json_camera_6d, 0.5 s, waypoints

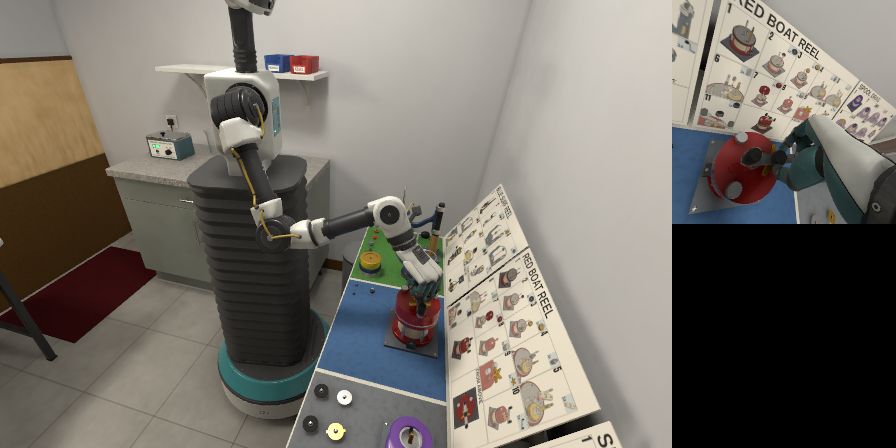R 208 173 782, -2 86 51, 75 35 -56, 8, tips 14 30 124, 16 64 125, 7 44 67, -10 40 59, -21 40 54. Base. Camera 712, 2 -86 -51
{"arm": {"position": [0.208, 0.173, 0.782], "rotation": [0.658, -0.371, 0.656, 0.753, 0.350, -0.557], "gripper": 0.008, "thumb": [0.014, 0.030, 0.124], "index": [0.016, 0.064, 0.125], "middle": [0.007, 0.044, 0.067], "ring": [-0.010, 0.040, 0.059], "little": [-0.021, 0.040, 0.054]}, "base": [0.000, 0.000, 0.000]}

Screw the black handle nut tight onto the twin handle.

{"arm": {"position": [0.210, 0.171, 0.783], "rotation": [0.990, -0.050, 0.133, 0.140, 0.499, -0.855], "gripper": 0.000, "thumb": [0.018, 0.048, 0.119], "index": [0.018, 0.047, 0.119], "middle": [0.007, 0.045, 0.063], "ring": [-0.010, 0.042, 0.056], "little": [-0.021, 0.042, 0.051]}, "base": [0.000, 0.000, 0.000]}
